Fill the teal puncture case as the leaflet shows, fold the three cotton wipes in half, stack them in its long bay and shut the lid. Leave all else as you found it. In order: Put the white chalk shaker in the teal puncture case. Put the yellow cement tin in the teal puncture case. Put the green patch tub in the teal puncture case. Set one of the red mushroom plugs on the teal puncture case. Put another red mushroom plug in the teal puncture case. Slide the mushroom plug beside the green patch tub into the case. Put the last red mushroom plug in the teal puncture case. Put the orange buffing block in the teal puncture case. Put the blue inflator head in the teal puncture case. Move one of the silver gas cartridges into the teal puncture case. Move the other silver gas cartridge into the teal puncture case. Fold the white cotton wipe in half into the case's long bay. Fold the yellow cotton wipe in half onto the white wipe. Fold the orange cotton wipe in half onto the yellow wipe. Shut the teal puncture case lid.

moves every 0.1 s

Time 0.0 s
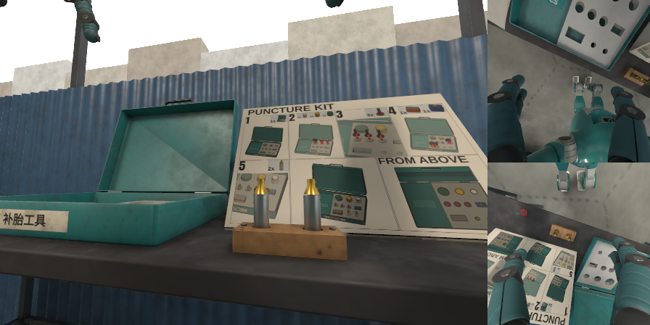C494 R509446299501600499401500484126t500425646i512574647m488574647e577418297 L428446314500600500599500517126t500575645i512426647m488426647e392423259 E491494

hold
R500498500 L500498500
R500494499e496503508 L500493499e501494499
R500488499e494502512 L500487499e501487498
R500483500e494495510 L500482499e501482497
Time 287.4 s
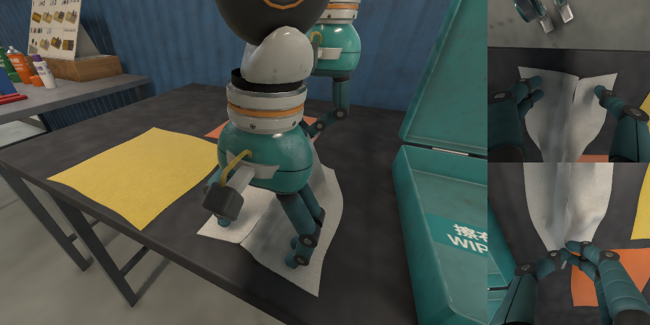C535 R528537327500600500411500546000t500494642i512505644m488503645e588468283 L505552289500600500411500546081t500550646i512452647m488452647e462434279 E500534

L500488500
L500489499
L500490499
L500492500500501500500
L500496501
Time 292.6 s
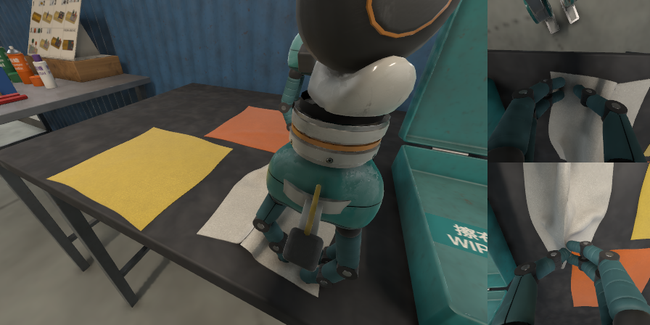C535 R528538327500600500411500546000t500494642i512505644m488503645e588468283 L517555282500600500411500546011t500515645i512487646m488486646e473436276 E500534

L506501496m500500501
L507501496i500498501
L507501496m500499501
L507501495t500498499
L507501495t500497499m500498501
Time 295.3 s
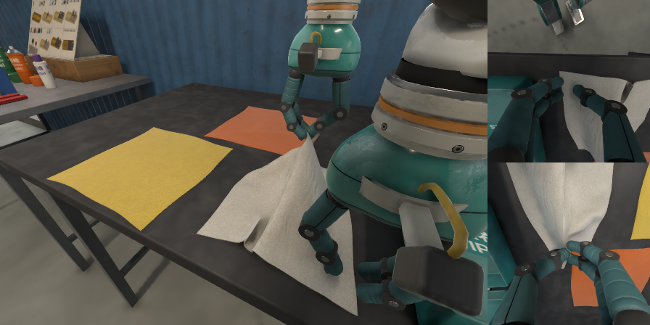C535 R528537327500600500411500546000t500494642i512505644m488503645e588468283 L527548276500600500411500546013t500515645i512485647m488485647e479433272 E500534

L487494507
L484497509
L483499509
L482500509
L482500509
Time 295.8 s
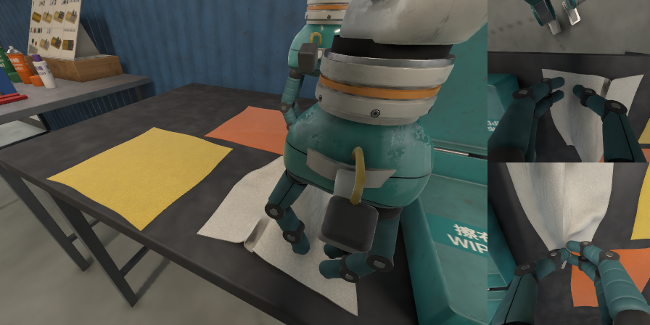C535 R528538327500600500411500546000t500494642i512505644m488503645e588468283 L518547280500600500411500546012t500515645i512486647m488485647e472430274 E500534

L482500510
L483500510
L483500509
L482500509
L482500510
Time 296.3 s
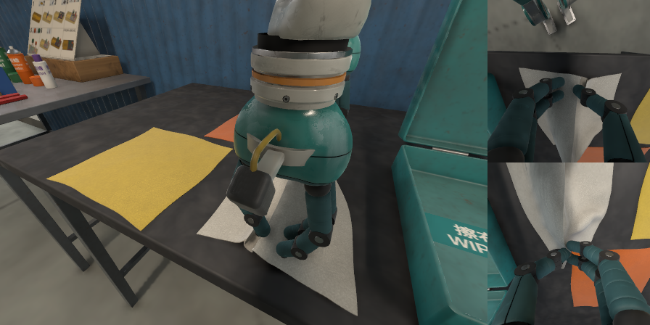C535 R528538327500600500411500546000t500494642i512505644m488503645e588468283 L509547285500600500411500546012t500515645i512486647m488485647e464429276 E500534

L483499510
L482500509
L482500509
L483500509
L483500509
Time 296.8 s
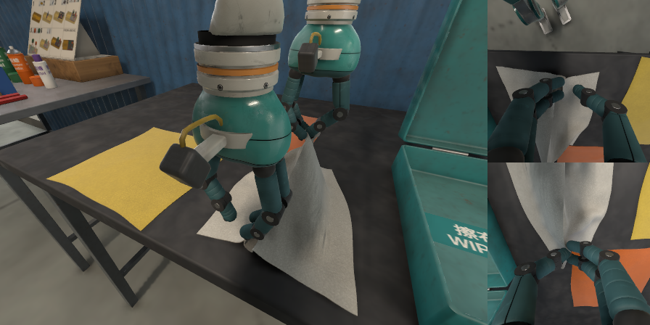C535 R528538327500600500411500546000t500494642i512505644m488503645e588468283 L499546290500600500411500546012t500515645i512486647m488485647e456428278 E500534

L484502509
L488506507
L491510506
L495514504
L498517502
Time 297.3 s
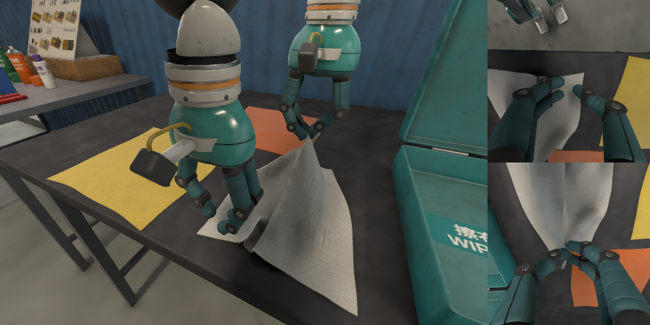C535 R528538327500600500411500546000t500494642i512505644m488503645e588468283 L493550294500600499411500546012t500515645i512486647m488485647e452431280 E500534

L500515501
L500510501
hold
L500501500
hold
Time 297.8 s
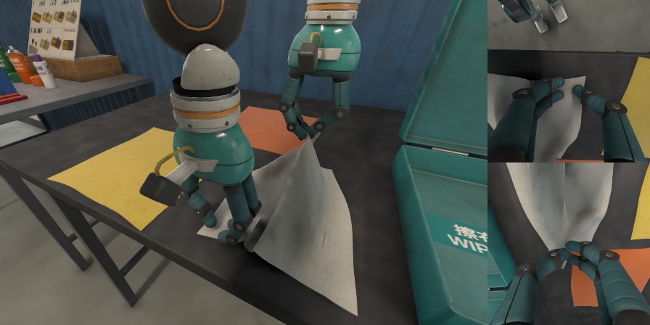C535 R528538327500600500411500546000t500494642i512505644m488503645e588468283 L493555294500600500411500546012t500515645i512486647m488486647e454434281 E500534

hold
Li500500499
L500501500
hold
hold
L500502500
hold
Lm500501500
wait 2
L498501501t500500501
L496501501
L493501502
L492502503
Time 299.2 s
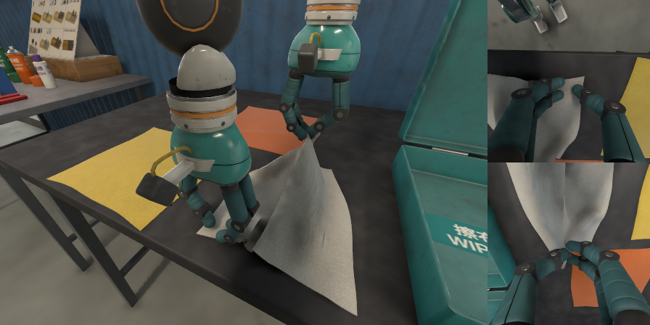C535 R528538327500600500411500546000t500494642i512505644m488503645e588468283 L491555295500600500411500546011t500514645i512486646m488485647e453434281 E500534

L492502502
L492502502m500502499
L492502503m500503499
L491502503t500502501
L491501502t500503501m500503499
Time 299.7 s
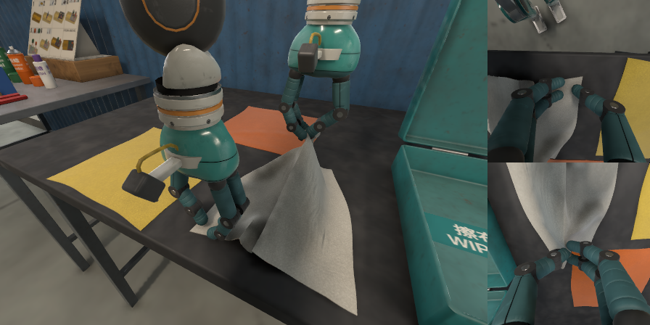C535 R528538327500600500411500546000t500494642i512505644m488503645e588468283 L488555296500600500411500546010t500513645i512486646m488485647e450434281 E500534

L492501502t500504501m500504499
L492502502
L493502502t500505501m500500501
L493501502
L492502502m500498500
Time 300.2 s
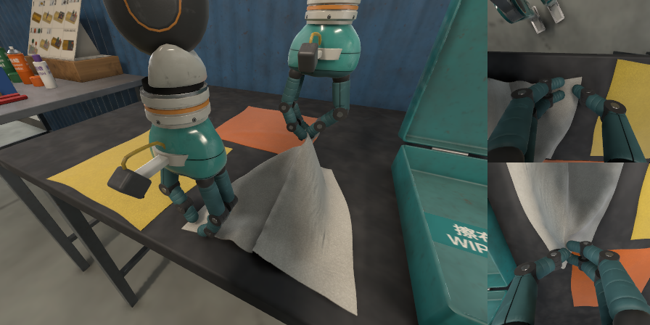C535 R528537327500600500411500546000t500494642i512505644m488503645e588468283 L485555297500600500411500546012t500515645i512486646m488486647e447434281 E500534

L492502502t500504501i500500501
L492502502t500502500m500502499
L492502502t500498499
L492502502i500501500m500504500
L493502501m500504500
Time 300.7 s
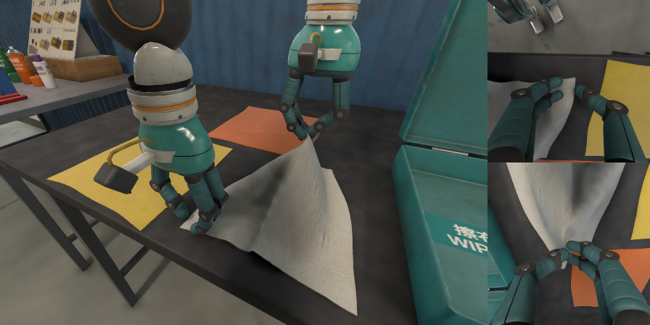C535 R528538327500600500411500546000t500494642i512505644m488503645e588468283 L482555298500600500411501546015t500517645i512483648m488485647e445434281 E500534

Li500504499m500501500
Lt500499500i500505498
Li500506498
Li500506498
L500500500500500500500t500503500i500502499m500496500
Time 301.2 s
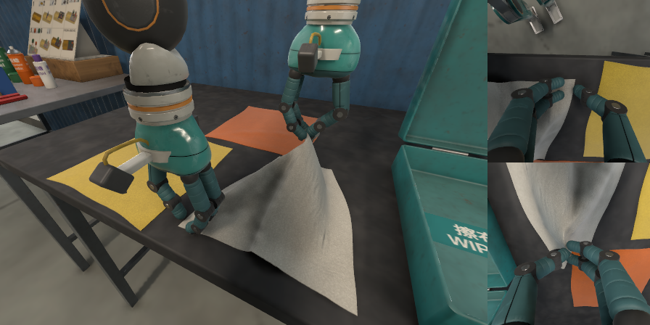C535 R528538327500600500411500546000t500494642i512505644m488503645e588468283 L481555298500600500411500546012t500515645i512487646m488486647e444434281 E500534

L500497500t500512500i500489500m500487500
L499493500t500513500i500485501m500482500
L500488500m500488500
L502485499501500501500t500505500m500495500
R500500500 L506487498
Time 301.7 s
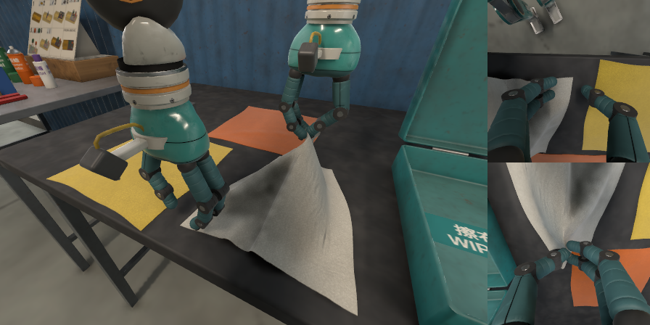C535 R528537327500600500411500546000t500494642i512505644m488503645e588468283 L481551298500600500411500546039t500528645i512474647m488471647e443430280 E500534

L510490496i500498500m500501500
L513494494
L516497493
L517498493
L518497493
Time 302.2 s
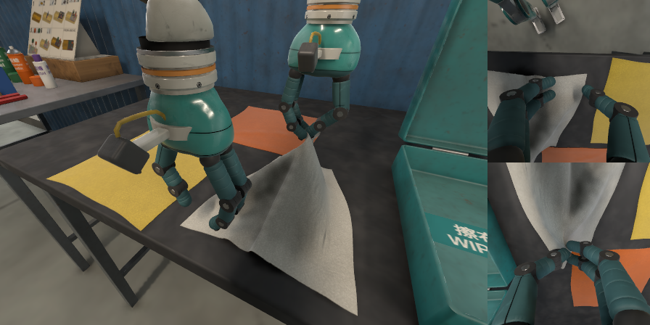C535 R528537327500600500411500546000t500494642i512505644m488503645e588468283 L488547295499600500411499546040t500529645i512472647m488472647e449428279 E500534

L518498493
L517498493
L518498492
L518498492
L513499494
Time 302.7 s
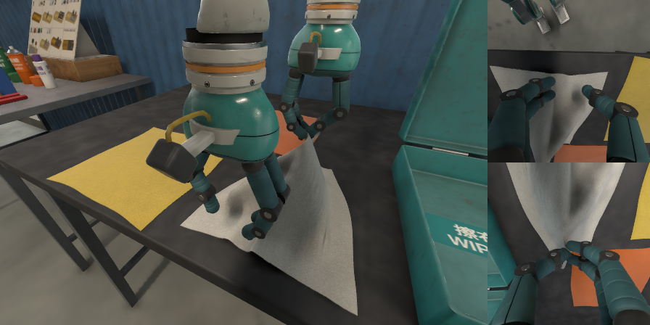C535 R528537327500600500411500546000t500494642i512505644m488503645e588468283 L498546291499600500411499546040t500529645i512472647m488472647e456427277 E500534

L509499496
L505499498
hold
hold
L502502501t500503500i500497500m500498500
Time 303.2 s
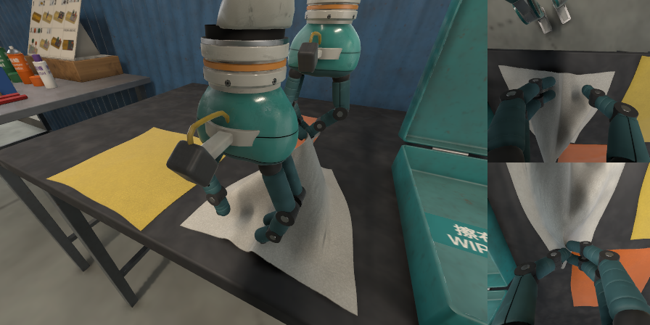C535 R528537327500600500411500546000t500494642i512505644m488503645e588468283 L501546290499600500411499546040t500529645i512472647m488472647e458427277 E500534

L504503502t500504500i500496500m500496500
L506504502
L507504503
L508505503499500499500
L509505503
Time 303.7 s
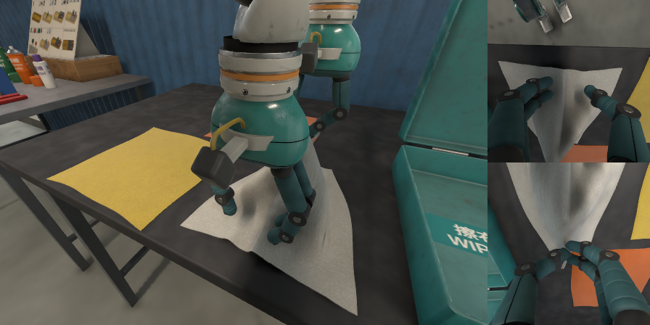C535 R528537327500600500411500546000t500494642i512505644m488503645e588468283 L504548291500600500411500546047t500533645i512468647m488468647e460430278 E500534

L507506502
L506506502
L504508501
L502509501
L501510500
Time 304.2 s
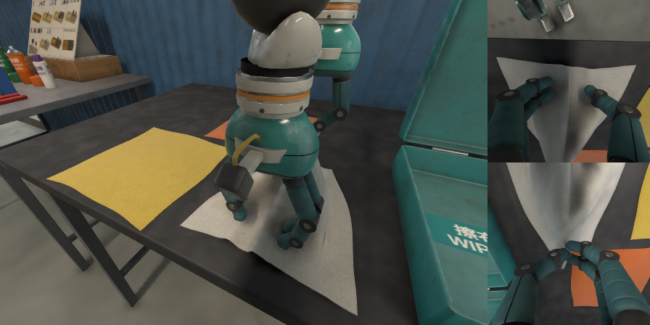C535 R528537327500600500411500546000t500494642i512505644m488503645e588468283 L507552292500600499411500546047t500533645i512468647m488468647e463434279 E500534

L501509500
L500507500
L500505500
L500503500
hold
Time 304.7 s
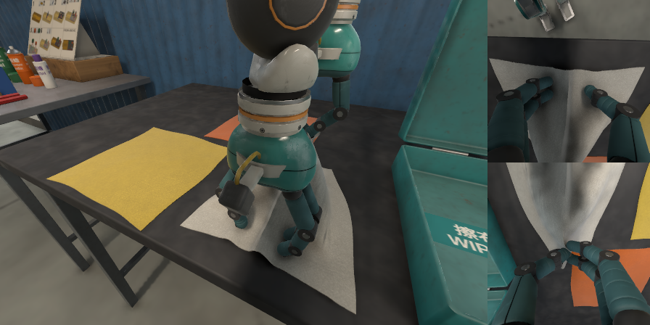C535 R528537327500600500411500546000t500494642i512505644m488503645e588468283 L507555292500600500411500546047t500533645i512468647m488468647e464437280 E500534

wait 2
L500501500
L500502500
L499503500
L499504500
hold
L500503500
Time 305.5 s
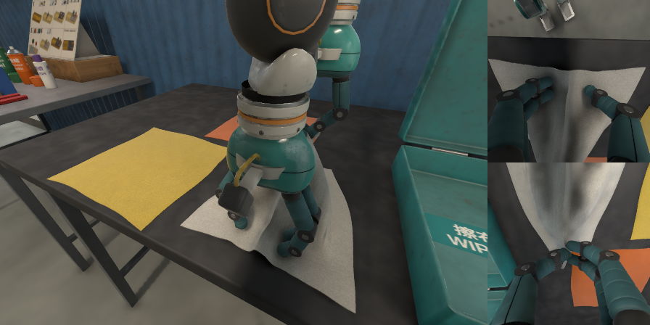C535 R528538327500600500411500546000t500494642i512505644m488503645e588468283 L507555292501600500411501546047t500533645i512468646m488468646e464437280 E500534

hold
hold
Lt500501501
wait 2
Lt500495500i500504500m500505500
hold
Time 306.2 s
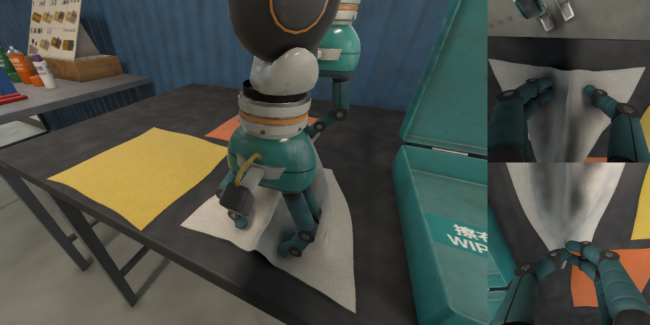C535 R528538327500600500411500546000t500494642i512505644m488503645e588468283 L507555292500600500411500546047t500533646i512468646m488469646e464437280 E500534

L499502500i500505500
Lt500499500m500505500
L500503500i500505500m500505500
Lm500505500
Li500505500m500505500
